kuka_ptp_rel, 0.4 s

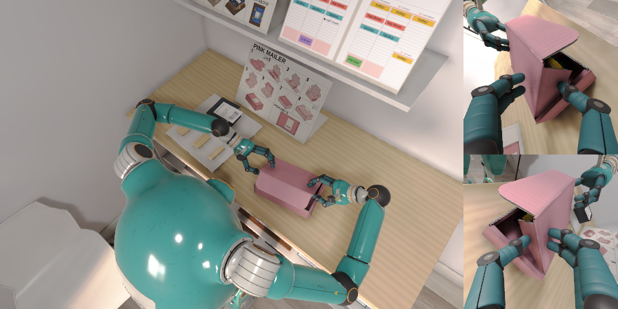R joints 37 42 -4 94 100 -98 -36, 433 -184 124, -15 80 -57, 43 58 69, 26, tips 0 -25 145, 12 19 146, -12 17 145. L joints 57 61 -57 124 80 -35 17, 397 11 123, 14 -81 -58, -61 39 -69, 51, tips 0 35 146, 12 -33 147, -12 -33 147. Torso joints 460. Base. Camera -91 -382 1190, 35 42 -84, 66 -74 -9

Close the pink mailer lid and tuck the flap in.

R: PTP_REL {A1 -0.03, A2 0.01, A3 0.01, A4 0.09, A5 0.01, A6 0.01, A7 0.06}
R: GRIP(30.3)
R: SET_thumb({thumb_x 0.0, thumb_y -1.4, thumb_z -0.3})
R: SET_index({index_x 0.0, index_y 1.0, index_z 0.0})
R: SET_middle({middle_x 0.0, middle_y 2.2, middle_z -0.2})
L: GRIP(48.8)
L: SET_thumb({thumb_x 0.0, thumb_y -1.2, thumb_z -1.2})
